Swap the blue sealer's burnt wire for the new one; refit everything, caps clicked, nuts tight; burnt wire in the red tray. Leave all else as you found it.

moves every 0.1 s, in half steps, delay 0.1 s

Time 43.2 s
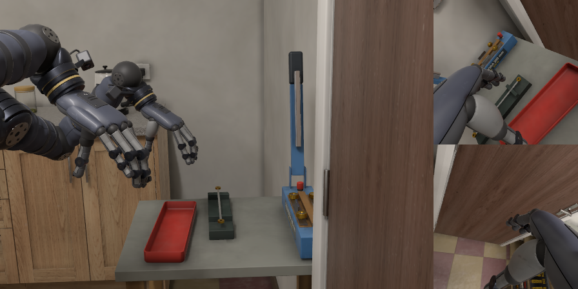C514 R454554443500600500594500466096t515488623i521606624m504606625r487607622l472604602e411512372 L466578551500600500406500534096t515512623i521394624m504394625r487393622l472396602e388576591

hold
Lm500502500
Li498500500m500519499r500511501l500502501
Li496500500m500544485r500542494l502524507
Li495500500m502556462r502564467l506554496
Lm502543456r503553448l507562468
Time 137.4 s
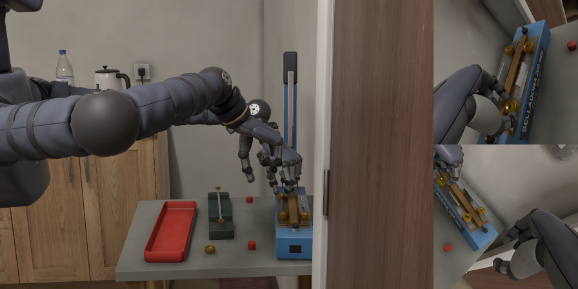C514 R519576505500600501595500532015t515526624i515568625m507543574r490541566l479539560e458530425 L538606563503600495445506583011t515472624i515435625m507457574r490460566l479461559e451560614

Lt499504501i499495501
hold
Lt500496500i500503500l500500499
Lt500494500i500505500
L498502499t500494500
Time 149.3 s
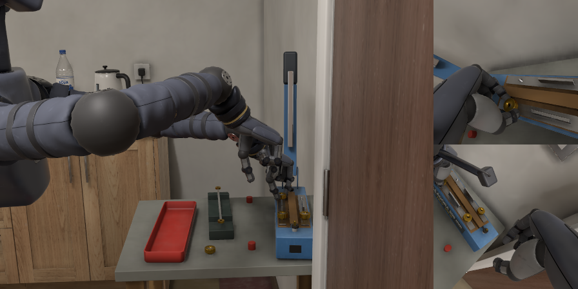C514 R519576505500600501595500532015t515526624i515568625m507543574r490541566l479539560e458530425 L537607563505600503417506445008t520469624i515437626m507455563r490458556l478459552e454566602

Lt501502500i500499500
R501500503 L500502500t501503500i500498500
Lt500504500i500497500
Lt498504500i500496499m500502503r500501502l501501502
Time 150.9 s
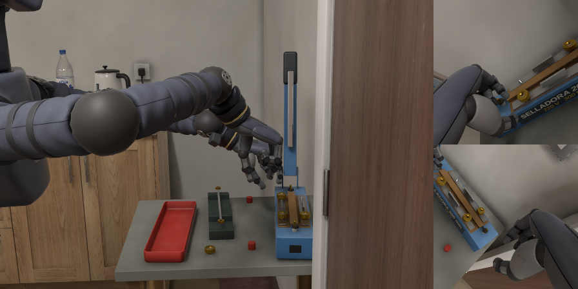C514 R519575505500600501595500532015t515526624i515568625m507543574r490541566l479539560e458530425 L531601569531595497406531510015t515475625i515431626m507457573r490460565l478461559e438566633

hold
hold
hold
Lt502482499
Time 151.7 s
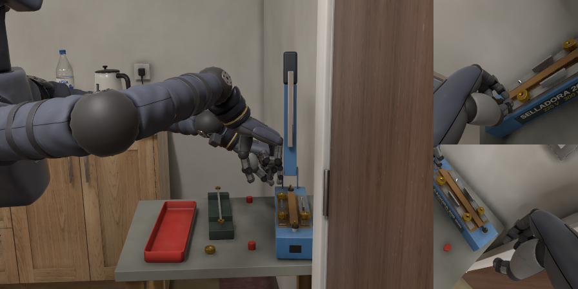C514 R519576505500600501595500532015t515526624i515568625m507543574r490541566l479539560e458530424 L531601569531595497406531510000t520442615i515431626m507457574r490460566l478461559e438566633

Lt503488488
hold
hold
hold
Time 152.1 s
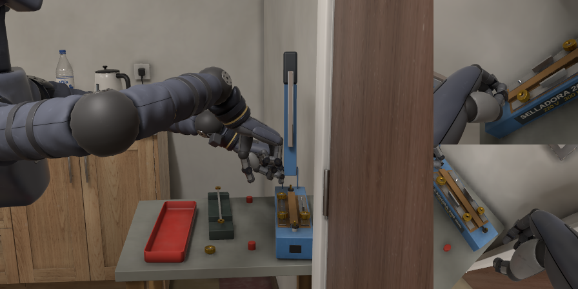C514 R519576505500600501595500532015t515526624i515568625m507543574r490541566l479539560e458530425 L531601569531595497406531510000t525428603i514427626m507457574r490460566l478461559e438566633

hold
Lm500501500
hold
hold
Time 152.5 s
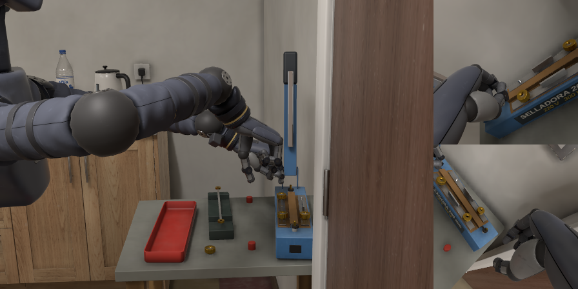C514 R519576505500600501595500532015t515526624i515568625m507543574r490541566l479539560e458530425 L531601569531595497406531510000t526426601i514427626m507456574r490460566l479461559e438566633

L502512501
L502524501
L502528501
L500524500
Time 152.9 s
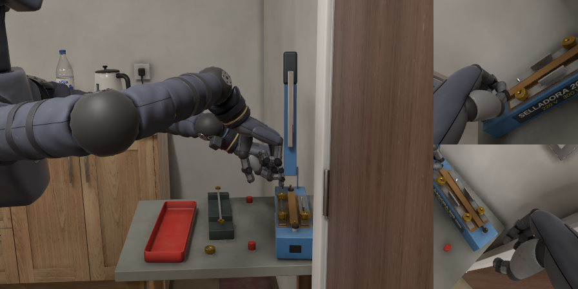C514 R519576505500600501595500532015t515526624i515568625m507543574r490541566l479539560e458530425 L531604569531595497405531510000t526426601i514427626m507457574r490459566l479461559e438568632

L498516495
L498508490
L489502490
L479500488
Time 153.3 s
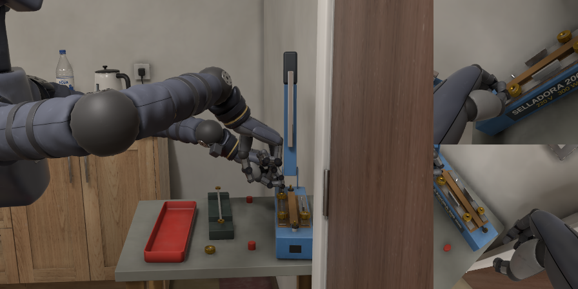C514 R519576505500600501595500532015t515526624i515568625m507543574r490541566l479539560e458530425 L531607568531595497405531510000t526426601i514427626m507457574r490459566l479461559e438570631

L478500481
L483500475
L494500466
L503500460
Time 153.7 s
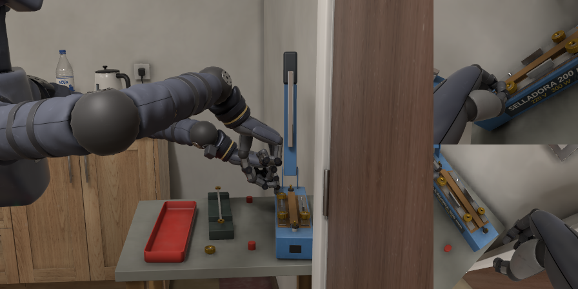C514 R519575505500600501595500532015t515526624i515568625m507543574r490541566l479539560e458530425 L528607566531595497405531509000t526426601i514427626m507457574r490459566l479461559e437571632

R503502495 L516502466
L524502480
L528502497
R500500504 L526502510
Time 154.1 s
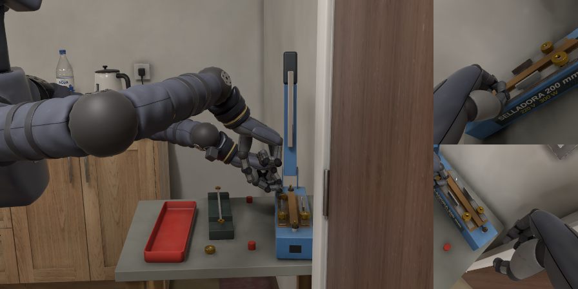C514 R519576504500600501595499532015t515526624i515568625m507543574r490541566l479539560e458530424 L530607559531595497406531510000t526426600i514429626m507457574r490459566l479461559e441572627

L520500518
L514498526e498490510
L505500531e494488517
L496500533
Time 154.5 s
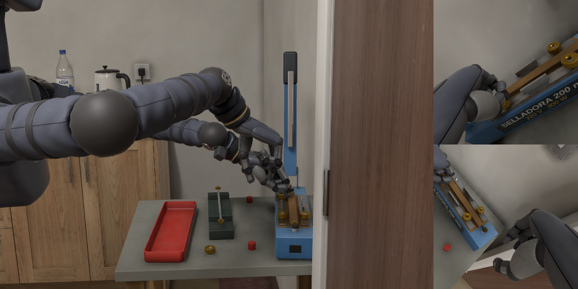C514 R519576504500600501595500532015t515526624i515568625m507543574r490541566l479539560e458530424 L534607561531595496406531511000t527425600i514427626m506457574r490459566l479461559e441570626

L485500528
L475500517
R498498499 L472498503
L476498491
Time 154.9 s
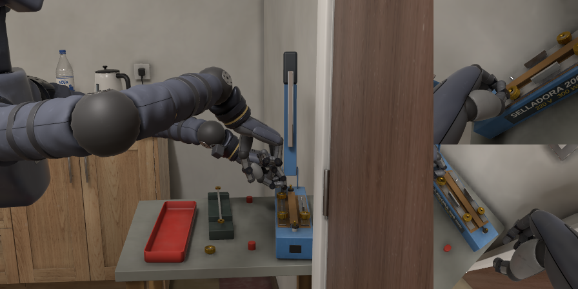C514 R519576505500600501595500532015t515526624i515568625m507543574r490541566l479539560e458530425 L532608568531595497406531510000t527425600i514426626m506457574r490459566l479461559e438570631

L482500483
L485500475
L492500465
R500500496 L501500459
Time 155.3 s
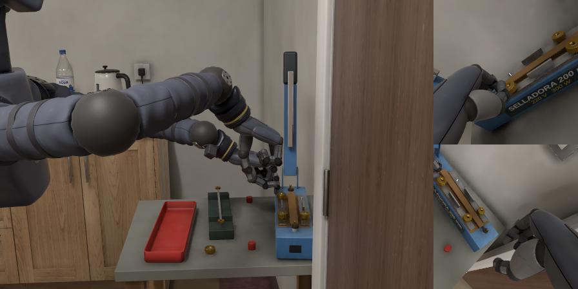C514 R519576505500600501595500532015t515526624i515568625m507543574r490541566l479539560e458530425 L528607566531595497405531509000t527425600i514428626m507457574r490459566l479461559e437571632

L516502466
L526504481
L529504498
R500500504 L526500510
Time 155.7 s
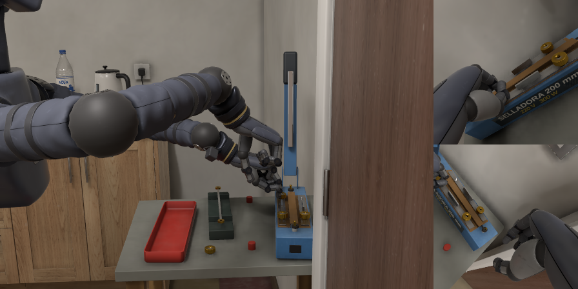C514 R519576504500600501595499532015t515526624i515568625m507543574r490541566l479539560e458530424 L530607559531595497406531510000t527425600i514428626m507457574r490459566l479461559e441572627

L518498517
L514498526
L506498534
L496500533e487490523
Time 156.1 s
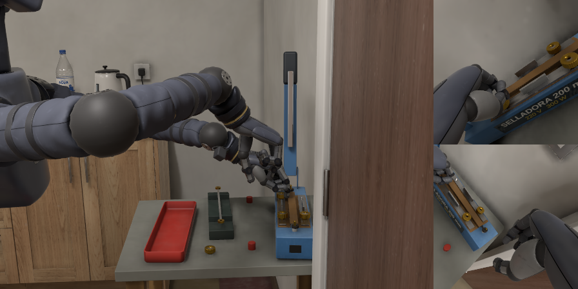C514 R519576504500600501595499532015t515526624i515568625m507543574r490541566l479539560e458530424 L534608561531595496406531511000t527425599i514427626m506457574r490459566l479461559e441571626

R498498504 L483500527
R497498501 L476498518
L472498503
L476500491
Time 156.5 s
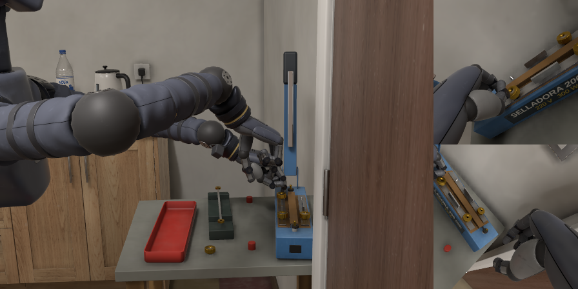C514 R519575505500600501595500532015t515526624i515568625m507543574r490541566l479539560e458530425 L532608568531595497406531510000t527424599i514427626m507457574r490459566l479461559e438570631

L482500483
L485500475
L492500465
R500500496 L501500459
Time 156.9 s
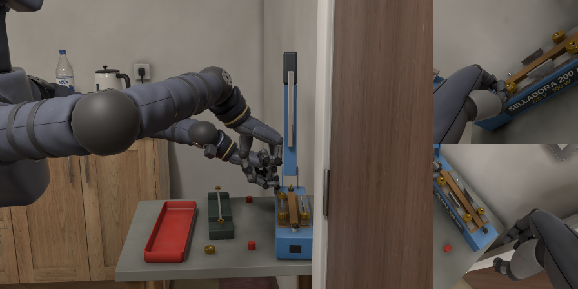C514 R519575505500600501595500532015t515526624i515568625m507543574r490541566l479539560e458530425 L528607566531595497405531509000t527424599i514428626m507457574r490459566l479461559e437571632

R501502494 L516500466
L526502481
R501500503 L529502500
L524500509
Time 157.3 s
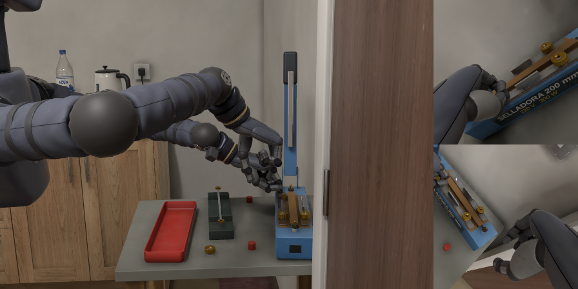C514 R519576504500600501595499532015t515526624i515568625m507543574r490541566l479539560e457530424 L530607559531595497406531510000t527425599i514428626m507457574r490459566l479461559e441572627

L514498509
L506498505
hold
hold
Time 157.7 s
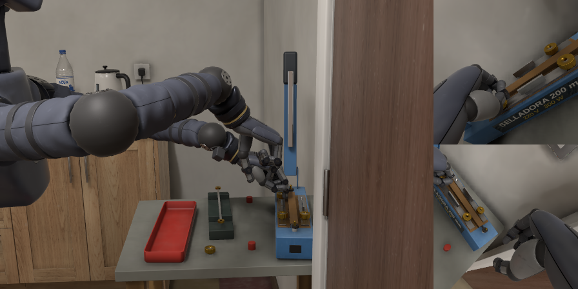C514 R519575504500600501595500532015t515526624i515568625m507543574r490541566l479539560e458530424 L533608560531595496406531511000t527424599i514429626m507457574r490459566l479461559e442571625

L504500515
L509500524
L505500531
L496500533e490488522
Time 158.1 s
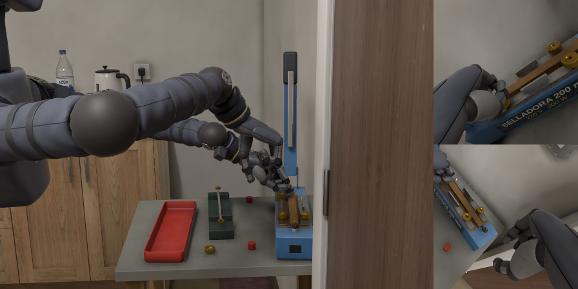C514 R519576504500600501595500532015t515526624i515568625m507543574r490541566l479539560e458530424 L535608562531595496406531511000t527424599i514427626m507457574r490459566l479461559e441571626

L484500526e486490525
L476498518e484500521
L483500508
hold
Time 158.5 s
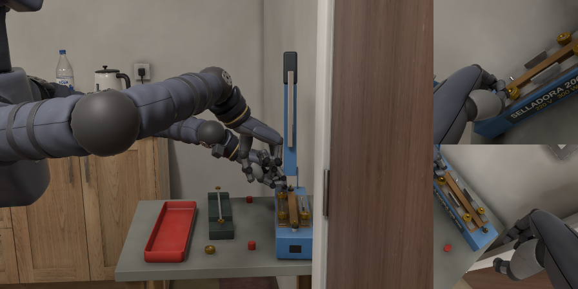C514 R519575505500600501595500532015t515526624i515568625m507543574r490541566l479539560e458530425 L532607568531595497406531510000t527424599i514427626m507457574r490459566l479461559e438570631

hold
hold
hold
hold
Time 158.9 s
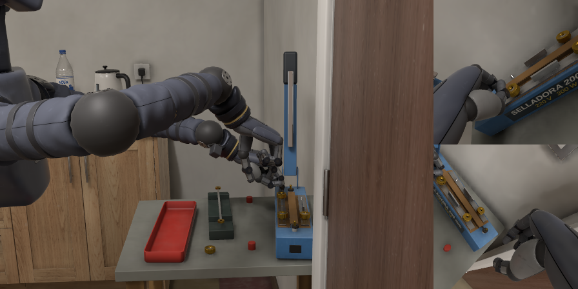C514 R519576505500600501595500532015t515526624i515568625m507543574r490541566l479539560e458530425 L531608568531595497405531510000t527424599i514428626m507457574r490459566l479461559e438570631

R500500500
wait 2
L487498494
L479498488
L480500482
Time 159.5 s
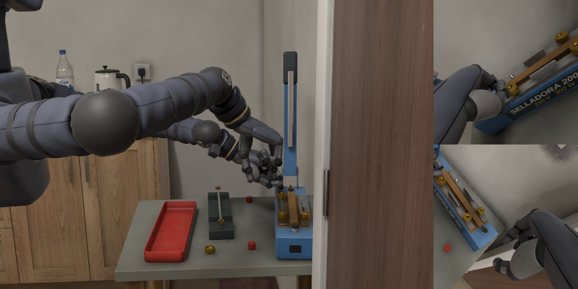C514 R519576505500600501595500532015t515526624i515568625m507543574r490541566l479539560e458530425 L530607567531595497406531510000t527424599i514427626m507457574r490459566l479461559e438570632

L484500473
L491500463
L501500459
R501502494 L515502467
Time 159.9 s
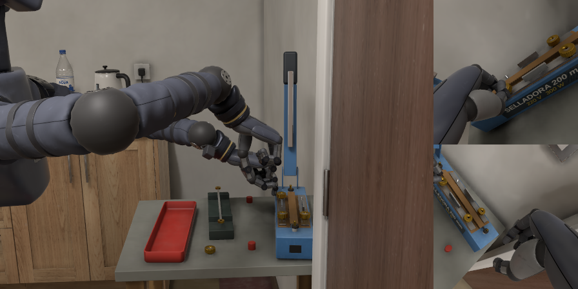C514 R519575505500600501595500532015t515526624i515568625m507543574r490541566l479539560e458530425 L527607563531595496406531510000t527424599i514430625m507457574r490459566l479461559e438571631

R503502499 L525502485
L527502499
L524500509
L520498518
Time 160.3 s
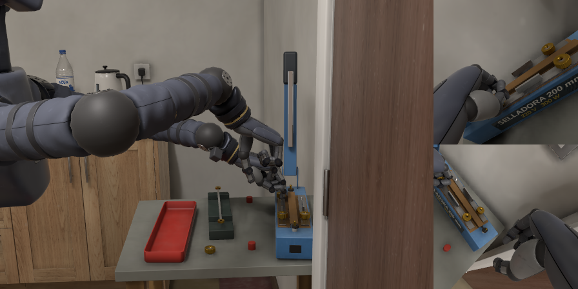C514 R519576505500600501595500532015t515526624i515568625m507543574r490541566l479539560e458530425 L532608559531595496405531511000t527424599i514429626m507457574r490459566l479461559e441571626

L514500526
L504500530
L494500532e490490522
L485500528
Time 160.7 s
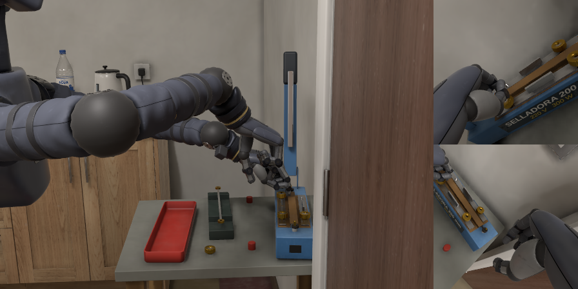C514 R519576504500600501595500532015t515526624i515568625m507543574r490541566l479539560e458530425 L535607564531595497406531511000t527423598i514426626m507457574r490459566l479461559e441571627

L478500519
L481500507
hold
hold
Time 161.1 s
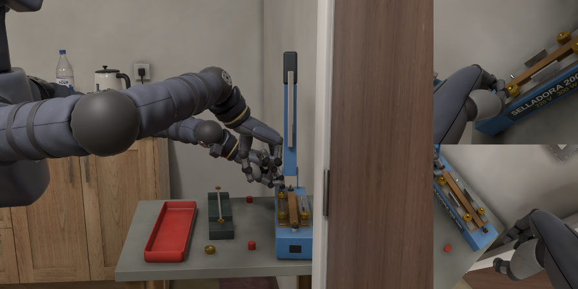C514 R519576505500600501595500532015t515526624i515568625m507543574r490541566l479539560e458530425 L531607568531595497406531510000t527423598i514427626m507457574r490459566l479461559e438570631

hold
L487500494
L478500490
L478500481
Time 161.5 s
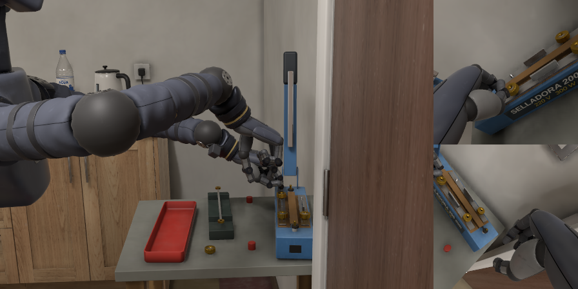C514 R519576505500600501595500532015t515526624i515568625m507543574r490541566l479539560e458530425 L531607568531595497405531510000t527423598i514427626m507457574r490459566l479461559e438570632

L486498474
L493498464
R500500496 L501500459
R502502492 L515502467
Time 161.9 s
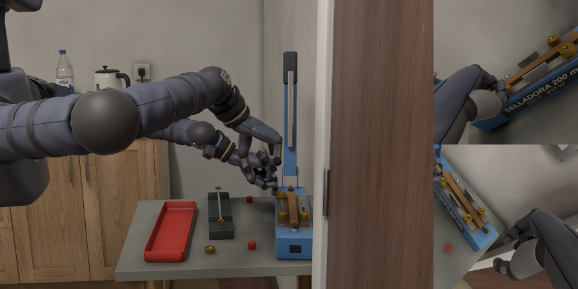C514 R519575505500600501595500532015t515526624i515568625m507543574r490541566l479539560e458530425 L527607563531595497406531510000t527424599i514430625m507457574r490459566l479461559e438571631

L524502482
R500500504 L527500499
L525500512
R499498502 L520498518
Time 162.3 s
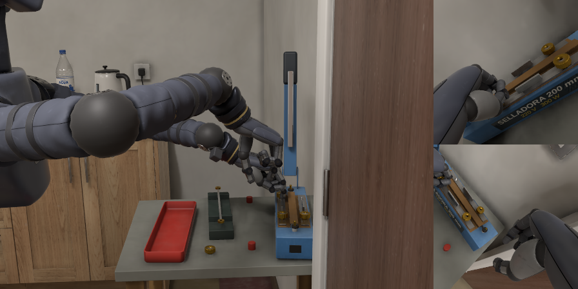C514 R519576504500600501595500532015t515526624i515568625m507543574r490541566l479539560e458530424 L532607559531595497405531511000t527424598i514429626m507457574r490459566l479461559e441571626

R500500500 L512498526
L505500531
L496500533
R498498504 L484500530e486490525
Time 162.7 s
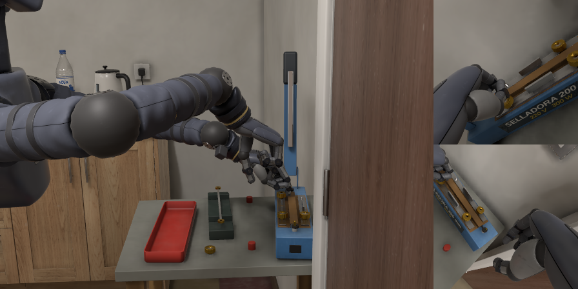C514 R519576504500600501595500532015t515526624i515568625m507543574r490541566l479539560e458530425 L535607564531595497406531511000t527423598i514426626m507457574r490459566l479461559e441571627

R497498501 L477500520e485494524
L483500508
hold
hold
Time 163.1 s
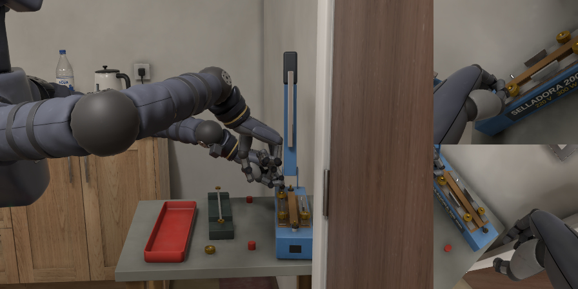C514 R519576505500600501595500532015t515526624i515568625m507543574r490541566l479539560e458530425 L531607568531595497406531510000t527423598i514427626m507457574r490459566l479461559e438570631

hold
L498494504
L499490506
L500480504
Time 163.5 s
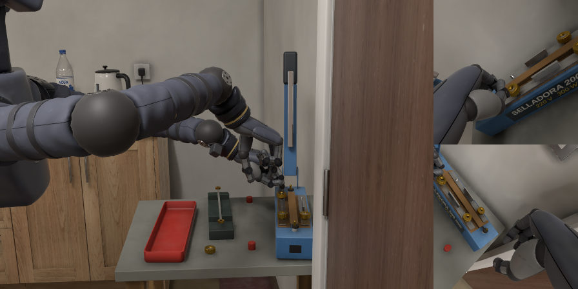C514 R519576505500600501595500532015t515526624i515568625m507543574r490541566l479539560e458530425 L531607568531595497406531510000t527423598i514428626m507457574r490459566l479461559e438570631

L501474503
L501474503
L498480504
L499488502
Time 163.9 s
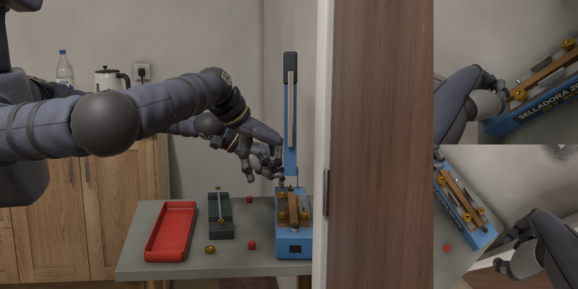C514 R519576505500600501595500532015t515526624i515568625m507543574r490541566l479539560e458530425 L532602568531595497406531510000t527423598i514428626m507457574r490459566l479461559e438568632

hold
hold
L500500500
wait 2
L499500502
hold
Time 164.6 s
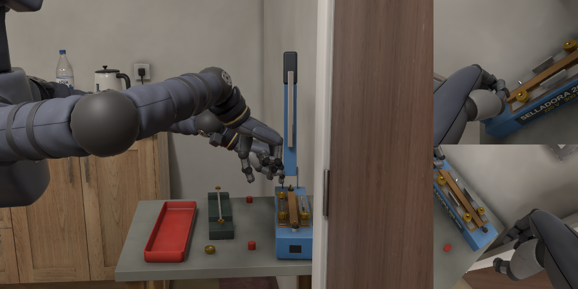C514 R519576505500600501595500532015t515526624i515568625m507543574r490541566l479539560e458530425 L532601569531595497406531510000t527423598i514428626m507457574r490459566l479461559e438567632

L499500502
hold
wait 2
L507500494505528509500t491537523
L515498487509556515500t491547526
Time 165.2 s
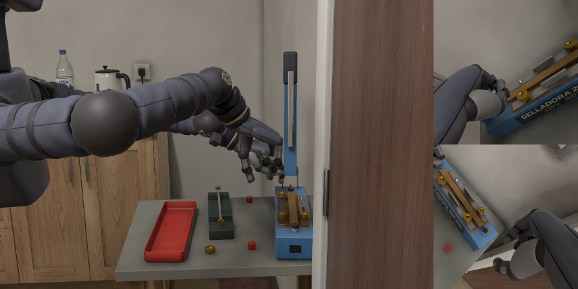C514 R519576505500600501595500532015t515526624i515568625m507543574r490541566l479539560e458530425 L532601569531595497406531510000t527423598i514428626m507457574r490459566l479461559e438567633

L519496487510562516500t492548524
L519496487509560515500t494528508
L519494487509560515500t496512502
L518494484509562515500
